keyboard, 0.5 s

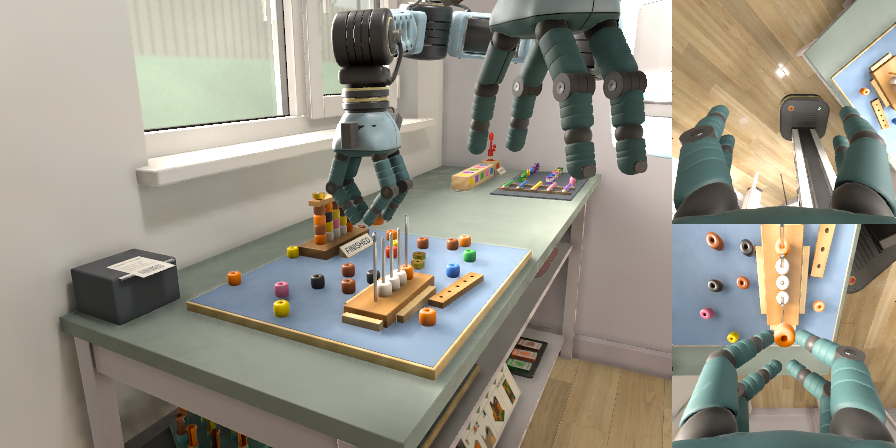R 38 165 668, 1 100 0, 85 0 -53, 18, tips 18 -16 131, 19 18 131, -19 10 128, -19 -10 129. L 153 48 386, 0 100 0, -23 0 97, 112, tips 19 66 131, 19 -66 131, -19 -66 131, -19 66 131. Base. Camera 337, -1 26 97, 100 4 0

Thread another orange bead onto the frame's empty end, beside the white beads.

R> a1 f25 w1 x15
